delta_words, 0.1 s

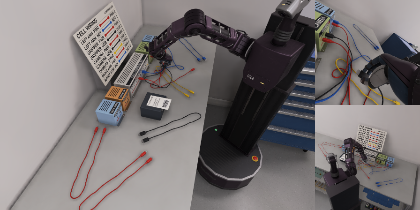R 38 739 1013, -7 99 9, 77 0 64, 12, tips 13 28 104, 20 52 106, 5 53 105, -9 36 47, -19 35 43. Base. Camera 831, 0 73 68, 100 0 0

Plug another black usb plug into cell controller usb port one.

R left 25 down 1 away 7 ccw 14 close 12t502514495i499491497m500493497r500500500l501499500
